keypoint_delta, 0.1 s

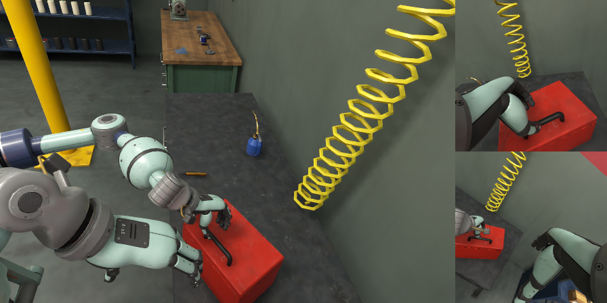R -69 404 196, 0 100 0, 98 0 19, 96, tips 15 -12 123, 21 106 124, 4 106 125, -13 107 122. L 39 656 438, 20 96 -17, -76 4 -65, 33, tips 15 -23 124, 21 -71 125, 4 -71 125, -12 -72 122. Camera 1808, 7 64 76, 99 -10 0

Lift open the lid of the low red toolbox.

R501500500 L500507500504500502497500496t500498500i500500500m500500500r500502500
